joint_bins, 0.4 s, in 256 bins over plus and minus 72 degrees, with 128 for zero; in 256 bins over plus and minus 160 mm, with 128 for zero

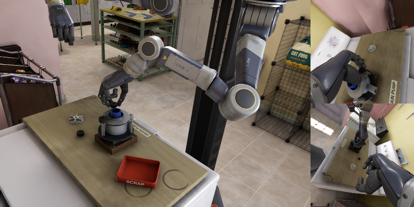R joints 68 93 -84 74 126 -84 -70, 480 -328 272, 0 0 -100, 22 98 0, 16, tips 17 25 107, 17 68 108, 6 43 74, -10 40 66, -22 39 60. L joints 19 51 -69 96 41 -74 16, 472 -48 143, -1 -1 -100, -69 73 0, 15, tips 16 -33 124, 23 -60 124, 7 -66 126, -9 -40 59, -21 -40 53. Torso joints 724. Base. Camera 912 551 567, -64 -59 -49, -71 70 7

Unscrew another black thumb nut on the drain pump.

128 128 128 128 128 128 128 41 128 128 128 128 128 128 128 128 128 128 128 128 128 128 128 98 128 134 122 83 83 216 1 128 128 129 128 128 128 128 127 128 128 128 127 128 128 127 127 128 128 128
